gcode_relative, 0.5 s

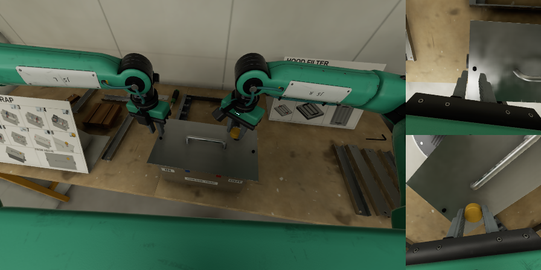R 454 -85 219, 1 0 -100, 60 80 0, 33. L 452 176 211, -1 0 -100, -24 -97 0, 22. Base. Head 3 53. Camera 129 6 634, 59 3 -80, 5 -100 0

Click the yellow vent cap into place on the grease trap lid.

T1 G91 G1 X-0.1 Y-0.2 Z-8.1 A0.0 B0.0 C0.0 S0.2
T2 G91 G1 X0.0 Y-0.4 Z0.0
